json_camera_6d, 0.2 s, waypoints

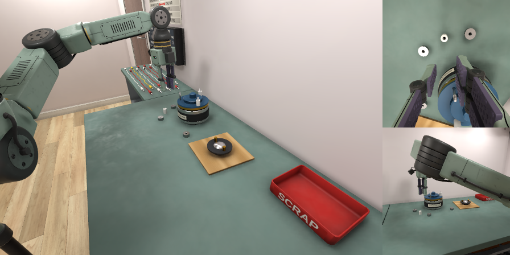R -101 -176 773, 4 84 54, 69 -41 60, 28. Base. Camera 403, -4 -84 -54
{"arm": {"position": [-0.101, -0.176, 0.773], "rotation": [-0.724, -0.345, 0.597, 0.688, -0.413, 0.597], "gripper": 0.028}, "base": [0.000, 0.000, 0.000]}

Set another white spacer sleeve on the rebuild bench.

{"arm": {"position": [-0.062, -0.179, 0.740], "rotation": [-0.725, -0.345, 0.597, 0.688, -0.411, 0.598], "gripper": 0.028}, "base": [0.000, 0.000, 0.000]}
